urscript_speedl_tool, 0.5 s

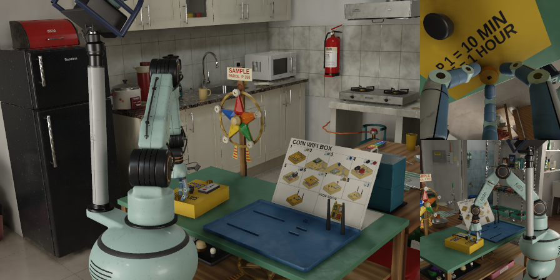R -167 725 1822, 0 100 0, -23 0 -97, 34, tips 0 -25 147, 22 12 146, -21 12 147. Base. Camera 804, -1 26 97, 100 5 0

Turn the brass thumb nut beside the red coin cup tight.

speedl(in_tool([0.000, 0.000, 0.000, 0.00, 0.00, 0.00]), a=5)
rq_move(219)
set_thumb([0.000, 0.009, -0.001])
set_index([-0.012, -0.005, 0.000])
set_middle([0.016, -0.008, 0.000])
set_base([0.000, 0.000, 0.000])
